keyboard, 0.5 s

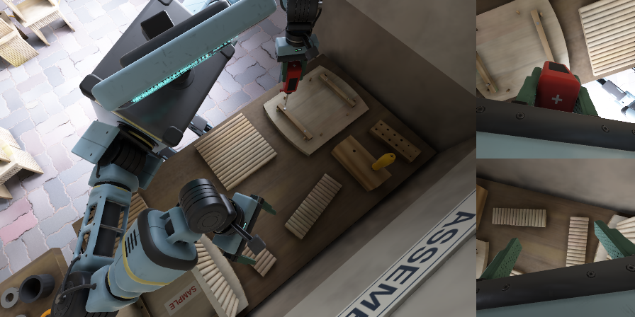R 16 585 19, 49 85 -20, -43 3 -90, 110. L 132 633 496, 2 97 -22, -100 0 -9, 42. Base. Camera 880, -6 94 33, 100 6 0

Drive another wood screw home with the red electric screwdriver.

L> d2 f17 w1 x10
